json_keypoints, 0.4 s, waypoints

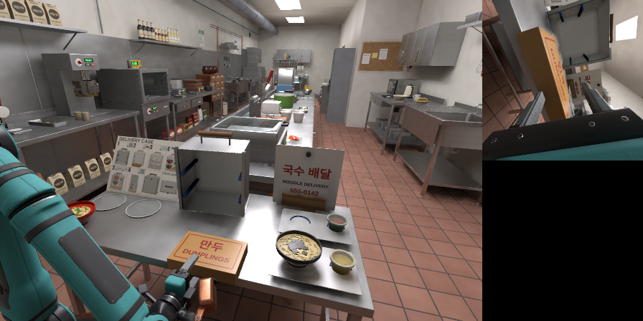R 146 -460 60, 97 -22 -9, 9 -3 100, 72. Base. Camera -412 -630 634, 93 5 -36, 6 -100 1
{"arm": {"points": [29.4, -433.7, 70.7, 141.9, -459.0, 13.8, 149.9, -461.5, 105.9]}, "base": [0.0, 0.0, 0.000]}

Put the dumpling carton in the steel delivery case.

{"arm": {"points": [42.7, -436.2, 24.2, 159.6, -463.0, -22.2, 159.7, -463.3, 70.2]}}
